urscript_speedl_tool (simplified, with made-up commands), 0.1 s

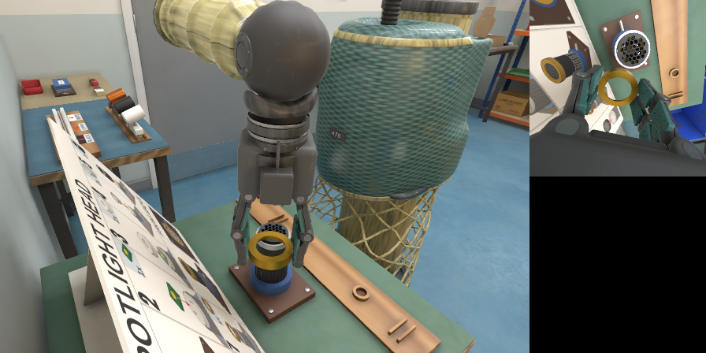R 16 282 313, -1 100 0, 100 1 -1, 56. Camera 420, 2 51 86, 100 -3 0

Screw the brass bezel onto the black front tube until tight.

speedl(in_tool([0.072, 0.001, 0.001, 0.00, 0.00, 0.00]), a=5)
rq_move(150)
